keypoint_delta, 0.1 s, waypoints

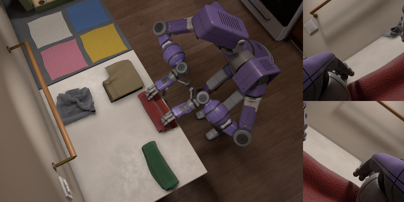R 22 1567 793, -39 89 -24, -78 -46 -42, 96, tips 15 -11 123, 21 102 125, 4 102 125, -13 102 121. L 99 1564 652, -42 89 -18, 78 46 43, 95, tips 15 9 124, 21 -101 126, 4 -102 125, -12 -102 122. Base. Camera 2415, 0 90 44, 100 0 0

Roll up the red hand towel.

R487485493523499513515520509t500502501i500500500m500501500r500499500 L486485493527500514511518506t500501500i500498500m500500500r500500500 B500500500
